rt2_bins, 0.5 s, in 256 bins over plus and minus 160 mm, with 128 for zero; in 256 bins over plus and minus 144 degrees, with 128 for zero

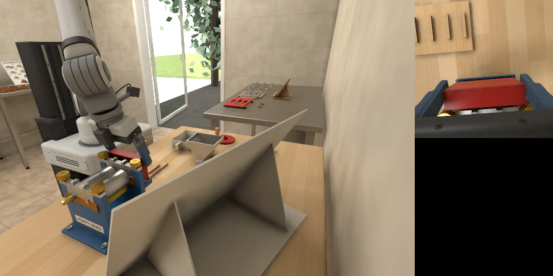R 389 -181 981, 1 30 -95, 100 -3 0, 103. Base. Camera 786 -554 1245, -39 83 -39, 91 41 -2

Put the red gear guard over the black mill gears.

0 129 129 120 128 128 128 39 128 128 128
